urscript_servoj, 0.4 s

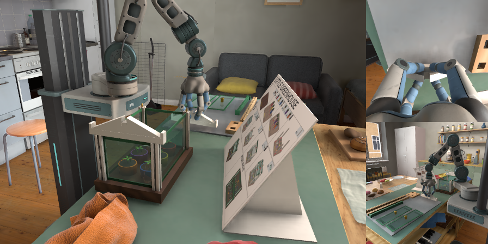R joints 37 -70 11 135 0 33 79, 424 50 859, 0 0 -100, 70 -72 0, 25, tips 0 -22 156, 22 0 157, 0 22 157, -23 0 156. Torso joints 579. Base. Camera 795 -989 1234, -35 87 -35, 93 38 1
servoj([0.6452, -1.2199, 0.1984, 2.3611, -0.0002, 0.5768, 1.3772])
rq_move(215)
set_thumb([0.000, -0.022, 0.156])
set_index([0.022, 0.000, 0.157])
set_middle([0.000, 0.022, 0.157])
set_ring([-0.023, 0.000, 0.156])
set_torso([0.579])
set_base([0.000, 0.000, 0.0000])

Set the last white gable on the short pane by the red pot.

servoj([0.7465, -1.1827, -0.0136, 2.3405, 0.0049, 0.8154, 1.2178])
rq_move(239)
set_thumb([0.000, -0.004, 0.147])
set_index([-0.008, 0.000, 0.140])
set_middle([0.000, -0.007, 0.140])
set_ring([0.004, 0.000, 0.140])
set_base([0.000, 0.000, -0.0003])
